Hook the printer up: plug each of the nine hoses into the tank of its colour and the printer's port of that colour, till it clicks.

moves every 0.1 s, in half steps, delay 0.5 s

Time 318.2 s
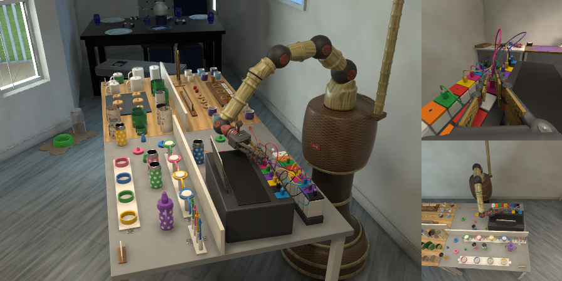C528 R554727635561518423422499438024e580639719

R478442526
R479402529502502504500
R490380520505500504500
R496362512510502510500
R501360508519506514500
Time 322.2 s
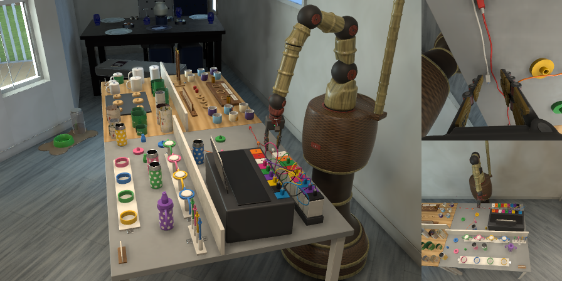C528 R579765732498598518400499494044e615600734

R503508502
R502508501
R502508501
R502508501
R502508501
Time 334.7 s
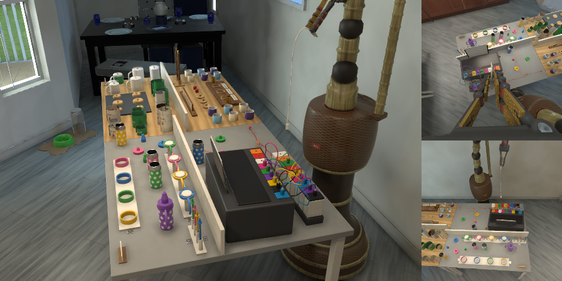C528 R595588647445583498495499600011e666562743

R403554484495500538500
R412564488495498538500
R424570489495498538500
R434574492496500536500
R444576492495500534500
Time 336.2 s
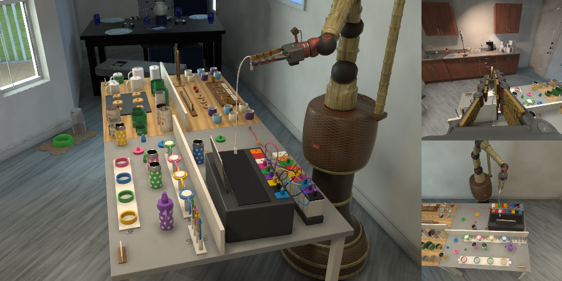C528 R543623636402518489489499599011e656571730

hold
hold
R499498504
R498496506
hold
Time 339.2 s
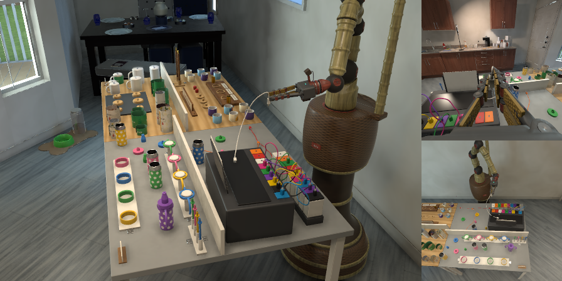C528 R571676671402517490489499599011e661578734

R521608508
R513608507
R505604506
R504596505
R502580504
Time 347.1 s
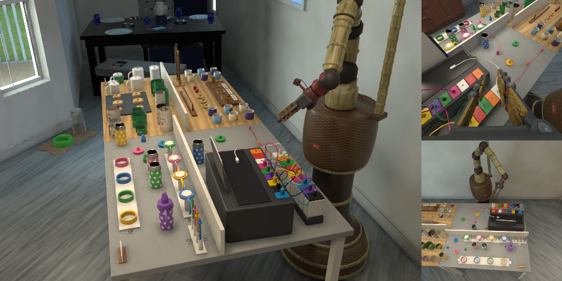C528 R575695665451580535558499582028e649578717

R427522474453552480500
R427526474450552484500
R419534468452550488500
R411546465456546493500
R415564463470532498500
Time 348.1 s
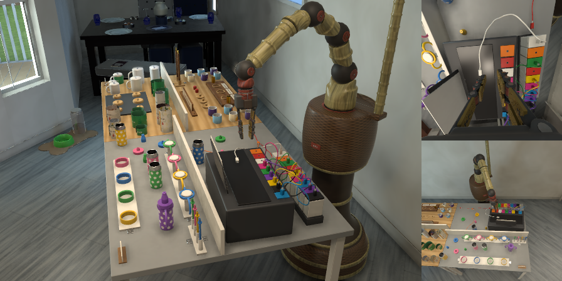C528 R533709648502598482600499510028e609595715

R505498504
hold
hold
hold
hold
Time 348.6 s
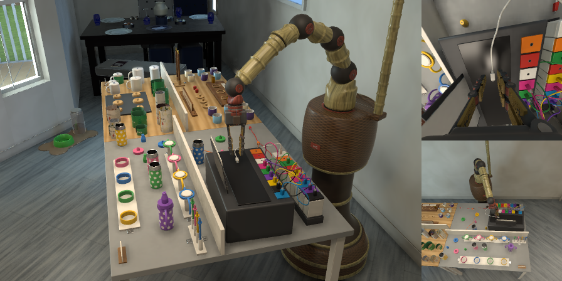C528 R527723644502598479600500508028e602604712

R503496500
hold
R502498501
hold
hold
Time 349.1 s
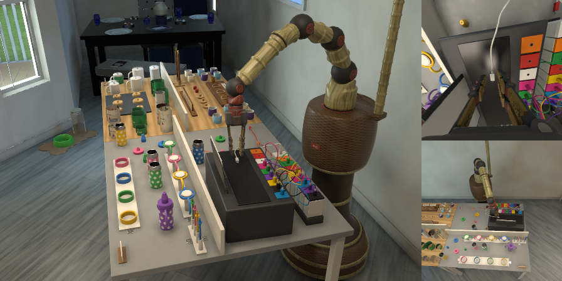C528 R527723644502598479600500508028e602604712

R502498504
R503500507
R503502510500498500500
R500504510
R500506507500498500500
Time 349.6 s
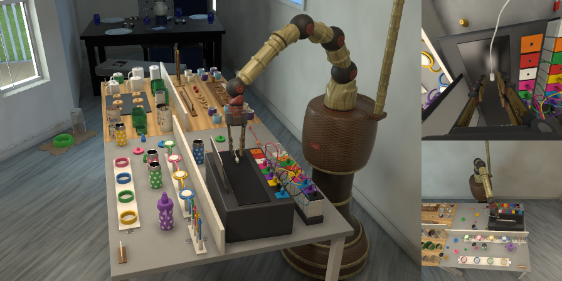C528 R527723644502598479600500508028e602604711

R501506506
R503506502
R503508502
R502508501
R500508503
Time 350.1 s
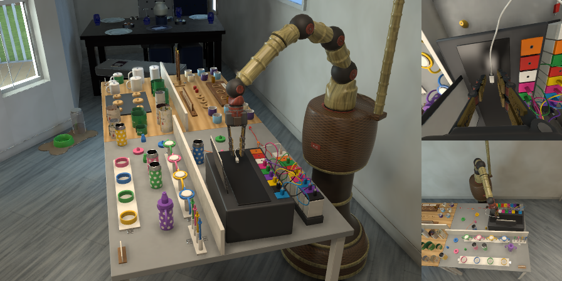C528 R527725645502598479600500509028e602605712

R500508503
R503508502
R503506502
R502506501
R500508503500500500472
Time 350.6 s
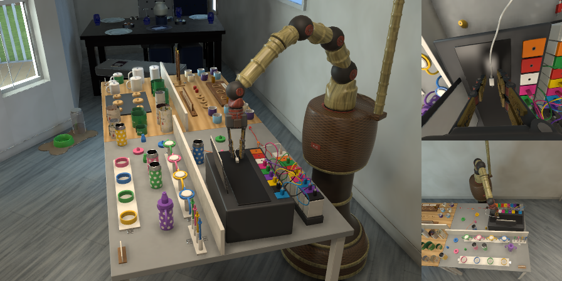C528 R527728645502598479600500509028e601606711

R502496501
hold
hold
hold
hold
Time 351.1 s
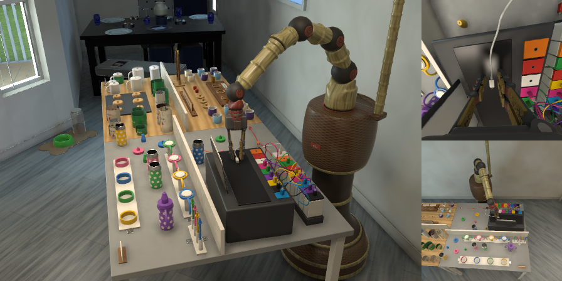C528 R527729645502598479600500509028e600607711

hold
hold
R500498503
hold
hold
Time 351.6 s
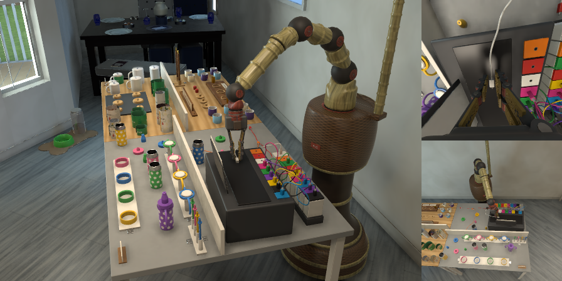C528 R527729645502598479600500509013e601607711

hold
hold
hold
hold
R502496504
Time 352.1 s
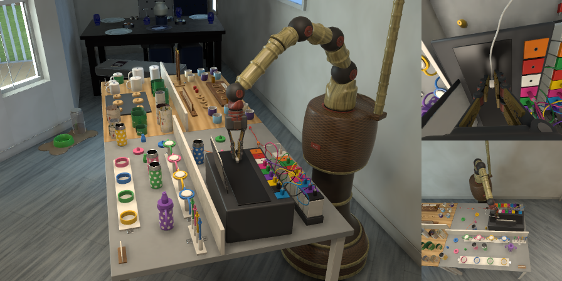C528 R527729645502598479600500509012e601607711

hold
hold
R502496501
hold
hold
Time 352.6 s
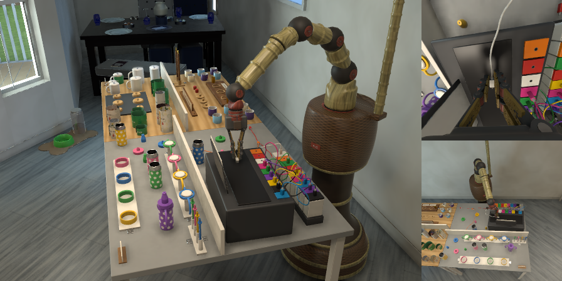C528 R527729645502598479600500509011e601607711

R503492502
R508464503
R516434502500502500500
R537412500500518500500
R557412500500536500500
R554424500502554501500
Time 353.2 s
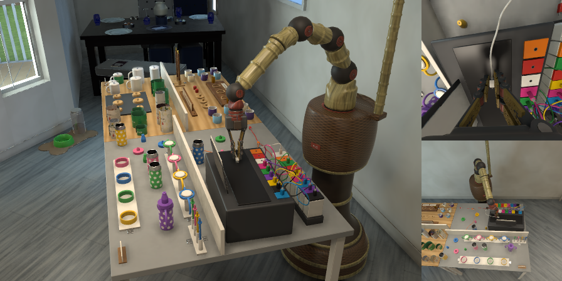C528 R527729645502598479600500509011e601606711

R543440499501564498500
R530452497501570498500
R526456499501572498500
R526454499500572500500
R527450500500572500500
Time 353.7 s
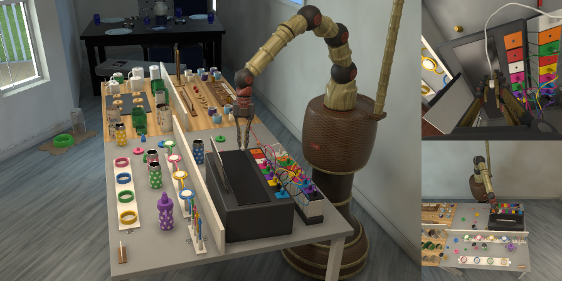C528 R537710645496598479599501486011e614592716

R527448500500572500500
R524450500500572500500
R523452499500572500500
R523454499500572500500
R523452499501570496500
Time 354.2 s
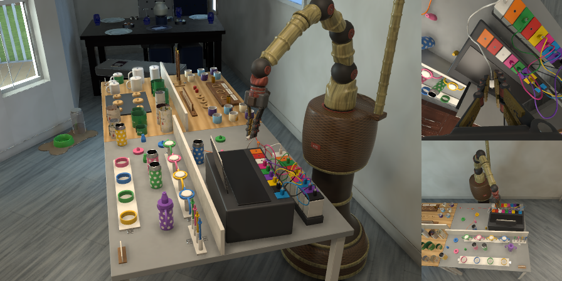C528 R545698644485598486568500426011e625584718

R523452499501570488500
R520452500499570482500
R516456502496568475500
R513456502492564470500
R515458506487562466500
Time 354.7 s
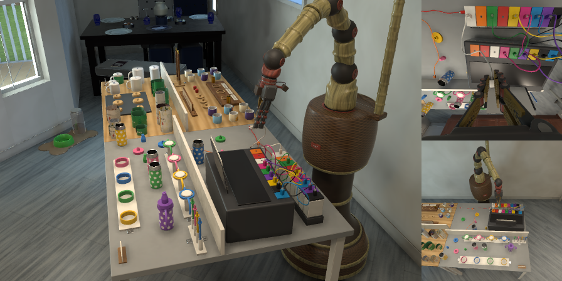C528 R550688644480598497517500402011e632581717

R515458506482562467500
R519456509479560468500
R521452508473556466500
R526456509467550464500
R526488509459538461500
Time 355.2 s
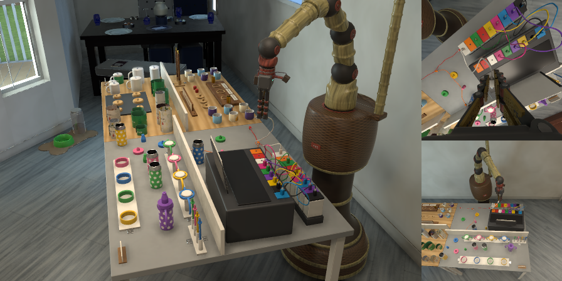C528 R555676643505600497455500411011e627582716

R521522508453522459500
R507554507449510461500
R493568507450504464500
R487576508450500464500
R487578508451500465500
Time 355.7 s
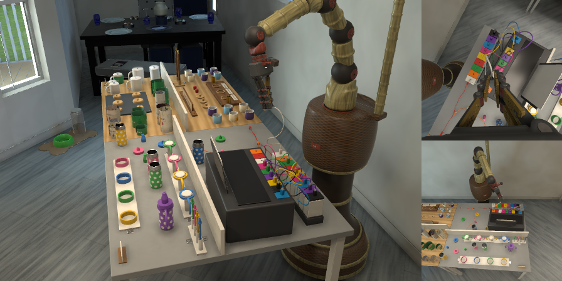C528 R561668644528589465422500437011e626578726

R490576507453500466500
R491576506455502467500
R490586503458502469500
R489596502464502474500
R486602499476500485500
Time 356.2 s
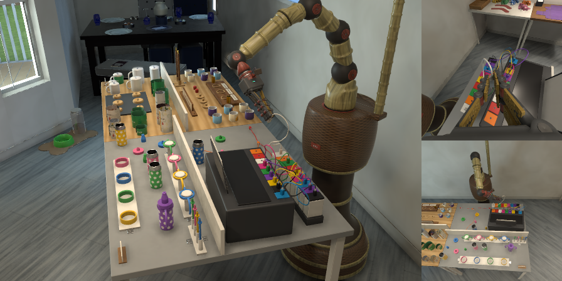C528 R559684645550558436421500439011e607591729

R484600498
R484582498
R487562498502502501500
R493532500
R500512500
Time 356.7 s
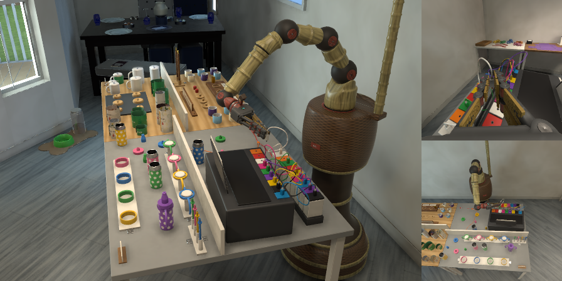C528 R555710646560520423421499438011e585619727

hold
R503496500
hold
hold
hold
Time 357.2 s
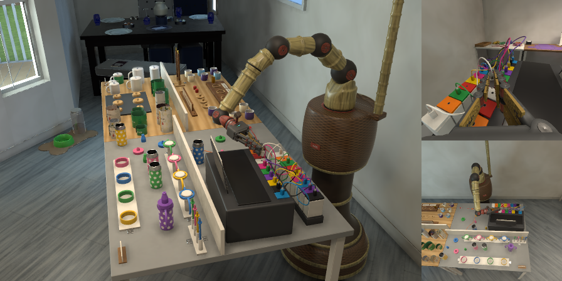C528 R552721645560521422421500439011e580631725

R502496497
hold
R503496500
hold
hold
R503498502
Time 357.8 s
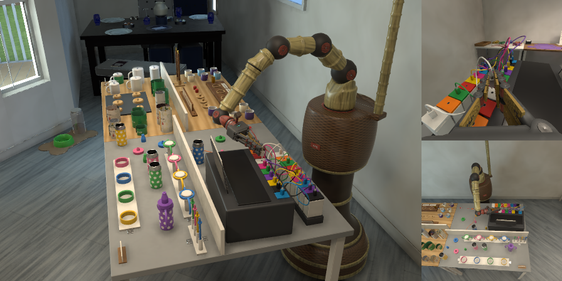C528 R552721645560521422421500439011e580631725

R502502504
R502504504
R503506502
R503506502
R503508502
R502508501
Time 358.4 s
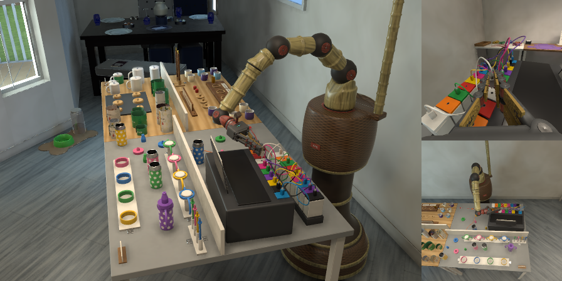C528 R552721645559521422421500439011e579631725

R503508500
R503508500
R503508500
R506508499502500501500
R506512499503500502500
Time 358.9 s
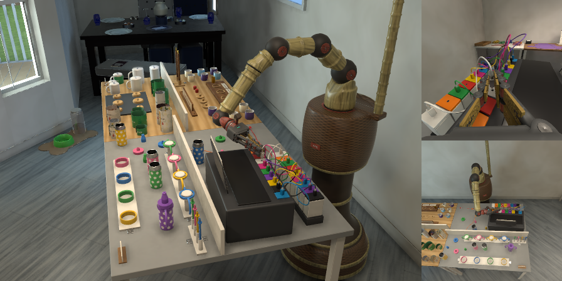C528 R552724646560521422421500439011e579633725

R507514497
R507518497
R507520497
R507524497
R507528497
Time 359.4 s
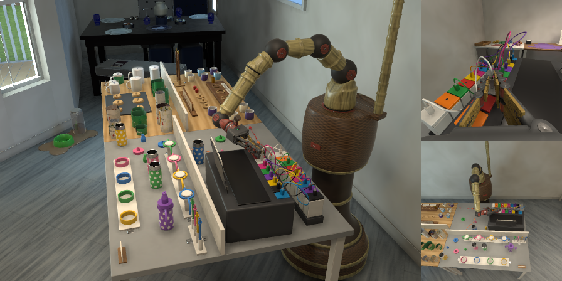C528 R552726646559521422421499439011e578634724

R507532497
R507534497
R507532497
R507536497508502503500
R501498498500500500500
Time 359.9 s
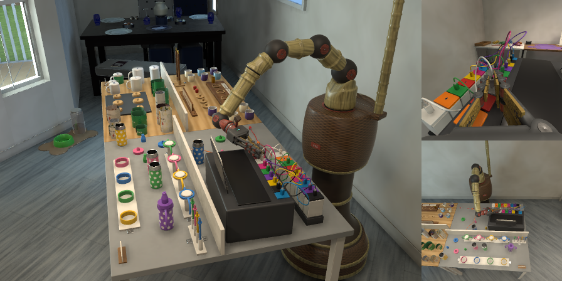C528 R552726646560520422421499439011e577636724

hold
hold
hold
hold
hold
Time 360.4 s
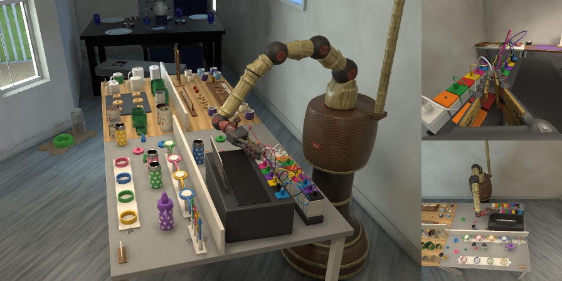C528 R552727646560519422421498439011e577638724

R504496501500500500500
hold
hold
hold
R504496501500500500513
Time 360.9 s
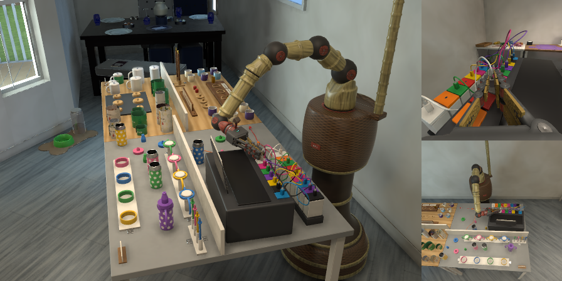C528 R552727646561519423422500438011e577637724

hold
hold
hold
hold
hold
hold
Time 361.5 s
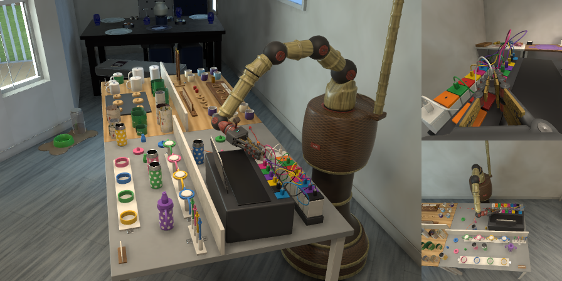C528 R552727646561519423422500438011e577637724

hold
R489472515500502503504
R478444526
R477406528502502504500
R490388520508500506500
